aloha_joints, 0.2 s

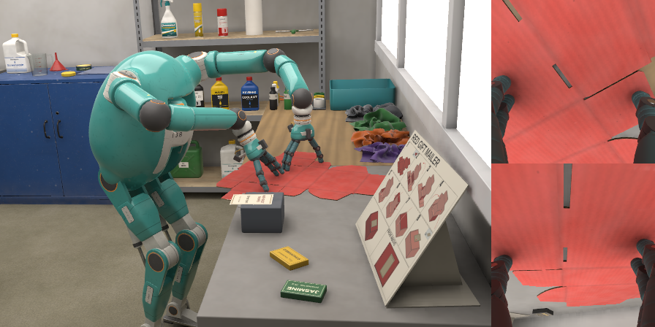R joints 92 58 -78 109 -127 65 162, 571 -116 819, 48 12 -87, -17 98 4, 126, tips 0 -77 144, 12 76 146, -12 74 147. L joints 113 40 -100 71 -75 68 108, 593 90 816, 1 -1 -100, 55 84 0, 126, tips 0 75 145, 12 -75 146, -12 -75 146. Torso joints 416. Base. Camera 1409 -1762 1463, -47 83 -30, 88 48 -4
[1.980, 0.701, -1.745, 1.234, -1.313, 1.194, 1.884, 1.00, 0.000, 0.075, 0.145, 0.012, -0.075, 0.146, -0.012, -0.075, 0.146, 1.610, 1.011, -1.359, 1.908, -2.217, 1.141, 2.830, 1.00, 0.000, -0.077, 0.144, 0.012, 0.076, 0.146, -0.012, 0.074, 0.147, 0.416, 0.000, 0.000, 0.000]

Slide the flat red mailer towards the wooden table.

[1.975, 0.702, -1.747, 1.231, -1.311, 1.199, 1.871, 0.94, 0.000, 0.074, 0.146, 0.012, -0.071, 0.148, -0.012, -0.073, 0.147, 1.606, 1.010, -1.360, 1.903, -2.207, 1.138, 2.825, 0.95, 0.000, -0.070, 0.147, 0.012, 0.071, 0.148, -0.012, 0.074, 0.147, 0.416, 0.000, 0.000, 0.000]
